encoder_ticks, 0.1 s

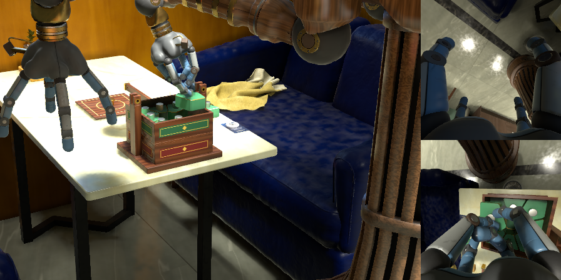R joints 22 93 -98 91 112 -97 52, 592 -42 212, -41 -12 -90, 87 25 -43, 0, tips 0 13 159, 18 0 178, 0 -25 113, -18 0 178. L joints -6 100 81 106 -101 -95 39, 489 644 357, 0 0 -100, 77 -64 0, 195, tips 0 110 179, 110 0 179, 0 -110 179, -110 0 179. Torso joints 237. Base. Camera -433 1657 895, 45 -80 -39, -87 -49 2
2302,3103,929,3078,3325,941,2638,0,0,13,159,18,0,178,0,-25,113,-18,0,178,1974,3180,2972,3256,893,962,2491,195,0,110,179,110,0,179,0,-110,179,-110,0,179,237,0,0,2048

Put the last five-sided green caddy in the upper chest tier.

2302,3096,925,3077,3317,945,2636,0,0,14,158,5,0,171,0,-26,113,-5,0,170,1974,3180,2972,3256,893,962,2491,195,0,110,179,110,0,179,0,-110,179,-110,0,179,236,0,0,2048
